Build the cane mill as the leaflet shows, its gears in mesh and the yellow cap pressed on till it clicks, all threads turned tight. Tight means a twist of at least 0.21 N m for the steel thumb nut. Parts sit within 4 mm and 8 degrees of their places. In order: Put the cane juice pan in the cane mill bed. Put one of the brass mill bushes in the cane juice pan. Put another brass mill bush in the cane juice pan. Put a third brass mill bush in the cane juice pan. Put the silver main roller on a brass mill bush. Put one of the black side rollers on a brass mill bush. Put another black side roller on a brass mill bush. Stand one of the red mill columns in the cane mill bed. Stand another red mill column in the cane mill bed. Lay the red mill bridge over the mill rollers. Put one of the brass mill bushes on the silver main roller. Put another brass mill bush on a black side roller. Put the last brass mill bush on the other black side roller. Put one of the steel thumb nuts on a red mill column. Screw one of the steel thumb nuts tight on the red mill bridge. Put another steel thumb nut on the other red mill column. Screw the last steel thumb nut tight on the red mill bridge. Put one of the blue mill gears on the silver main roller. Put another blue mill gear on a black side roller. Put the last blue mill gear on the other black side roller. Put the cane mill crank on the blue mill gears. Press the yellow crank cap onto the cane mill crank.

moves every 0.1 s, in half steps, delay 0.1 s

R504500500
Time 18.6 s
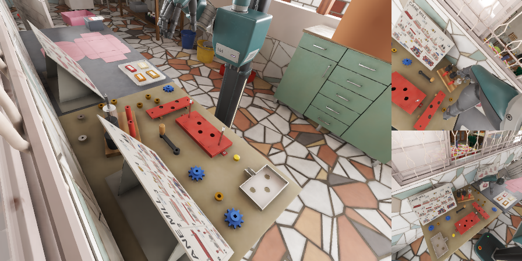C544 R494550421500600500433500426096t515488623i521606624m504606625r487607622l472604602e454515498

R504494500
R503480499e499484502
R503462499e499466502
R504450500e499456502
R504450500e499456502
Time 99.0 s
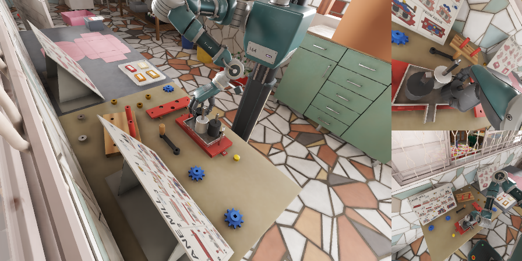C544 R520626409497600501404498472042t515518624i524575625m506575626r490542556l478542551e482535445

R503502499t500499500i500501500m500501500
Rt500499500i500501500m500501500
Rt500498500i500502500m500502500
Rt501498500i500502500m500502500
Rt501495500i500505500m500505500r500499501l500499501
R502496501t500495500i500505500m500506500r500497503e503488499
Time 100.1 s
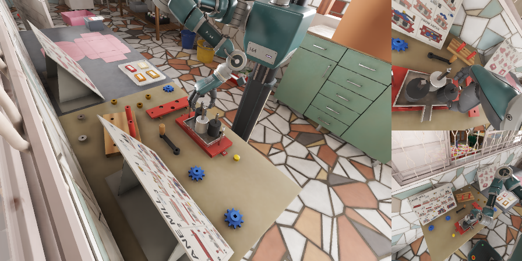C544 R520611409497600501404498472056t515511624i524582625m506582626r490540563l479539557e482524450

R457404482501486498500r500500502l500500502
R425440468501478498500r500500502
R402478460500474500500r500500502
R391510455498470499500e468518582
R391522455498470499500
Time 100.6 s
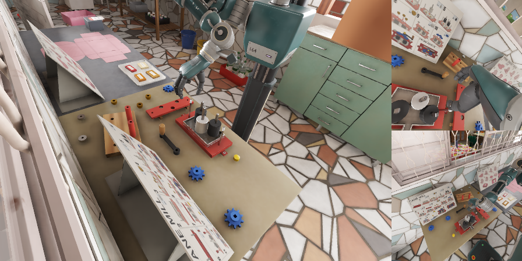C544 R499599401499600501411499454055t515512624i524582625m506582626r490540566l479539560e475518472

R391528455497470501500
R392530456497470501500
R391530455498468499500e487530532
R391530455500470500500
R393530455499470502500e487546508
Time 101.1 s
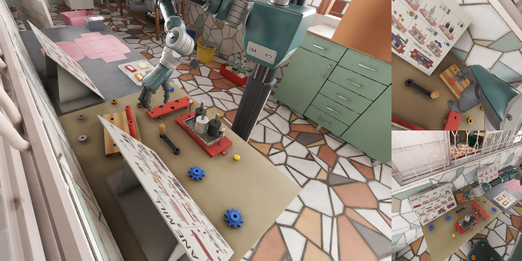C544 R470606390500600501427500432055t515512624i524582625m506582626r490540566l479539560e471525482

R400534459497472501500
R421540471497478501500
R451540480497486501500
R480528490
hold
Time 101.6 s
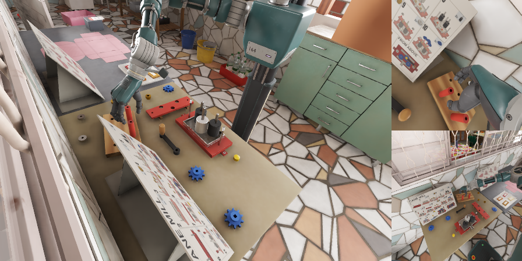C544 R452615383500600500439500421055t515512624i524582625m506582626r490540566l479539560e469534480

hold
R504500500500500500500
hold
hold
R503504499502500501500t500503500i500497500m500497500
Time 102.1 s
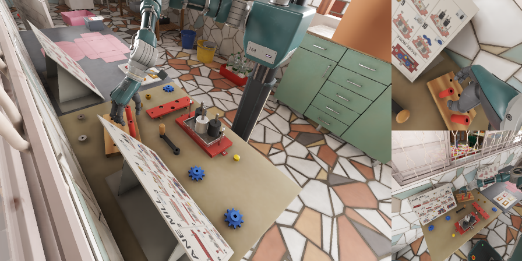C544 R453615383500600500439500420055t515512624i524582625m506582626r490540566l479539560e469534480

R504508498503500502500t500505500i500495500m500494500
R504510498i500495500
R503510499t500504500i500495500m500494500
R503510502t500504500i500495500m500494500
R504512500t500504500i500494500m500494500
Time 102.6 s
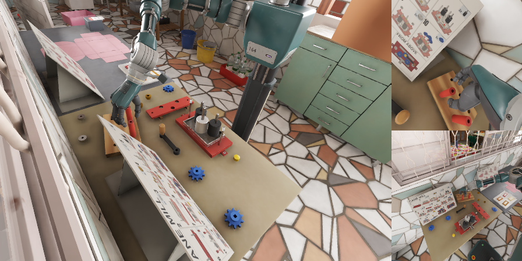C544 R452618383500600501439501421042t515517625i524575626m506573626r490540566l479539560e469536479

R504518500t500504500i500494500m500494500
R503522499t500504500i500494500m501494500
R503520499t500505500i500494500m501494500
R503516499t500505500i500494500m500494500
Rt500505500i500494500m500494500
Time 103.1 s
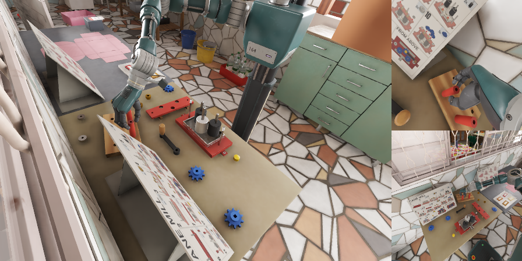C544 R453623383500600501439501420026t515524625i524565626m507564626r490540566l479539560e469538478

Rt500505500i500494500m500494500
Rt499505500i500494500m500494499
Rt499505500i500494500m500493499
Rt499500500i500494500m500499499
Rt500500499i500494499
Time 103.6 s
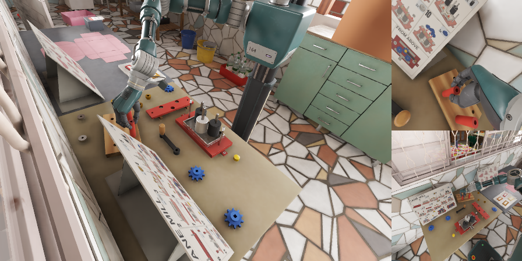C544 R453623383499600501439501420016t515527625i524557626m507558626r490540566l479539560e469539477

Rt500507498i499498499m499496498
Rt501515497i498497498m499493498r500500498l500500498
Rt501515497r500500497l501500497
Rt501515496i499494498m500492497
R504496500i499492497m500491496r500500497l501501497
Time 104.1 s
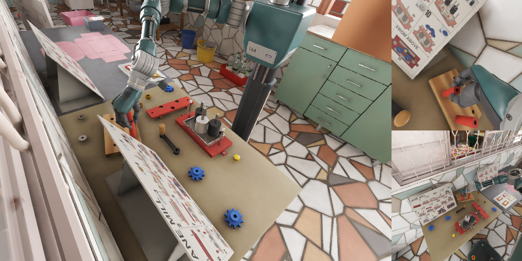C544 R453623383499600501439501420013t515529625i524557626m506559626r490540563l479539557e469539477

R504480500t501515496r500500497
R509460501m499490496l500500498e502476504
R533444500500498500500r500500497l500500498
R566442497500496500500t501517495l500500498
R598448497500494500500t501519494i498492497m500490495r500501497l500501498
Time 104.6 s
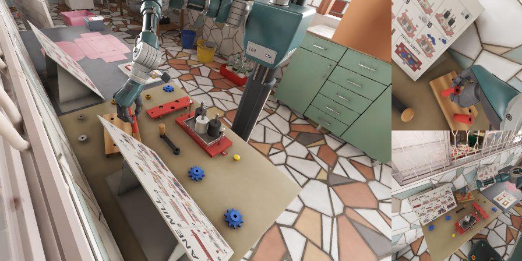C544 R459613382499600501440500420013t515529625i524556625m506558626r490540559l479540554e469533479

R615456496500494500500t501520494m500489495l500501498e507474490
R625460495499492502500e509470482
R625460495500492500500r499501499l500501499e512470474
R624460497500492500500l500501499e513472468
R624460497500494500500e516472460
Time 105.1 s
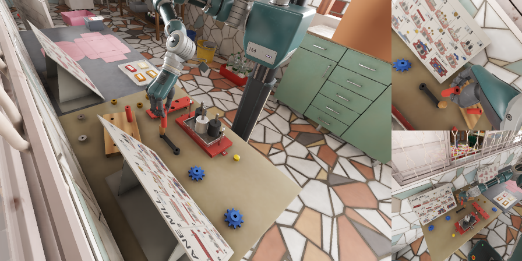C544 R489602381499600500446499416013t515529625i524556625m506558626r490541557l478542551e472525474

R625460498500494500500r500501499e522470452
R625460495500492500500e525470447
R625460495500492500500e531468441
R625462495500492500500e539466437
R624468497500494500500e544470433
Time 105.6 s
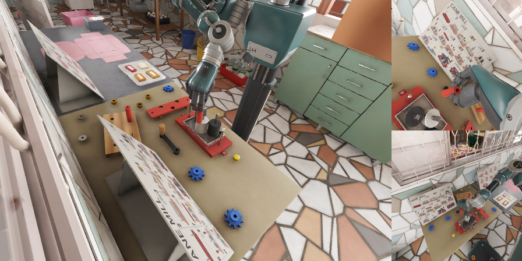C544 R521592379498600499451498413013t515529625i524556625m506558626r490542556l478542551e480517459

R616482497500494500500e545478431
R585512498500494500500e534498441
R549536498e518516457
R519532500
R507512500
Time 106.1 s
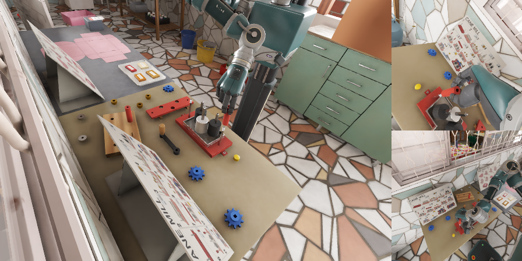C544 R539595379498600499454498411013t515529625i524556625m506558626r490542556l478542551e487516446

hold
hold
R505506496505500503500
R504512493510500507500
R504516493510500507500
